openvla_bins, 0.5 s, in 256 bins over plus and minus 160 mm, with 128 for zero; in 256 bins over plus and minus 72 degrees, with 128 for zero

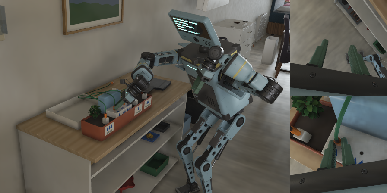R -168 60 1768, -72 65 22, -7 -39 92, 12. L 252 -36 1536, -42 84 34, -8 -41 91, 43. Base. Camera 905, 5 -92 -40

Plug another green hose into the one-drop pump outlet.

130 116 123 128 128 128 0 128 128 128 128 128 128 99 128 128 128
